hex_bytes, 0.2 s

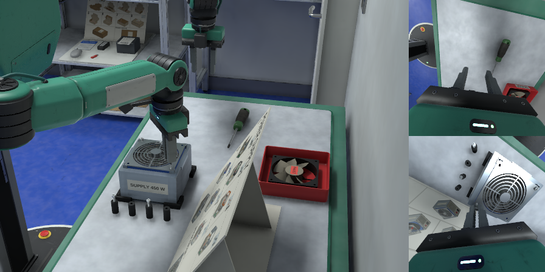R -81 655 1004, 1 100 0, -44 1 90, 8. L -5 596 1366, 0 100 0, 98 0 -22, 42. Base. Camera 795, 0 52 86, 100 0 0

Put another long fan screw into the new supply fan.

8067FA846800800800FFF8008008008008008009D4800800800
